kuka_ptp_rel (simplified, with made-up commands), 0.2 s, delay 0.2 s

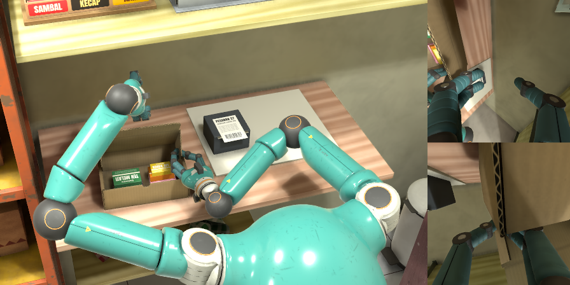R joints 123 18 -92 111 8 -108 22, 524 139 980, 99 15 -6, -14 99 4, 0, tips 0 -7 144, 12 7 146, -12 6 146. L joints 122 97 -49 113 -82 71 41, 538 239 1204, 74 -35 -58, 60 -5 80, 53, tips 0 36 145, 12 -34 147, -12 -34 147. Torso joints 370. Base. Camera -741 518 2194, 70 -27 -66, -34 -94 2

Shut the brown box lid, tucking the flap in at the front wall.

L: PTP_REL {A1 -1.56, A2 1.93, A3 0.38, A4 4.46, A5 -0.16, A6 -1.70, A7 2.63}
L: GRIP(53.1)
